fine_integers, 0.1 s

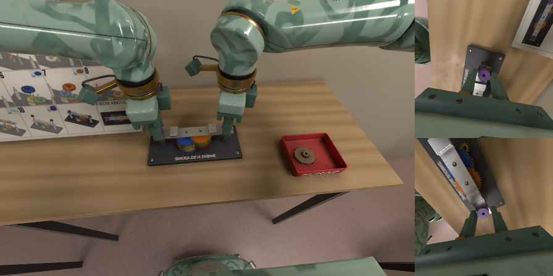R 460 -79 84, 0 0 -100, 97 -26 0, 32. L 459 91 84, 1 0 -100, 100 3 1, 31. Base. Camera 201 -6 404, 57 -5 -82, -9 -100 0
46011,-7926,8413,24923,19092,-22,3216,45870,9073,8424,21787,22531,122,3070,0,0,0

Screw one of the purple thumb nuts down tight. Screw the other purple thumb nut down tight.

45977,-7952,8378,27635,14992,23,1819,45816,9097,8425,25091,18767,77,1742,-5,-6,-3
